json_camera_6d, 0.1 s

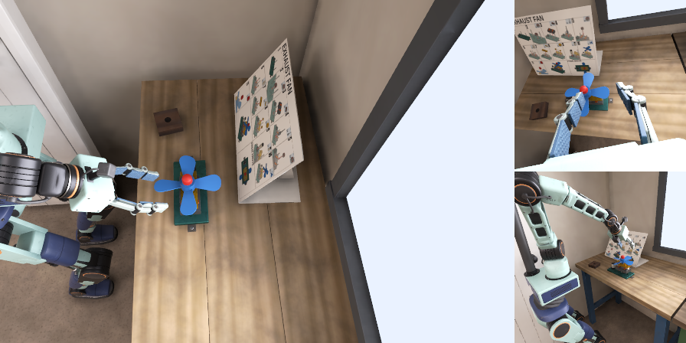R -234 44 847, 59 14 79, 36 83 -42, 70. Base. Camera 1058, 8 -47 -88
{"arm": {"position": [-0.234, 0.044, 0.847], "rotation": [0.718, -0.534, -0.447, 0.362, 0.835, -0.415], "gripper": 0.070}, "base": [0.000, 0.000, 0.000]}

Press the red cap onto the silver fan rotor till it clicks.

{"done": true}
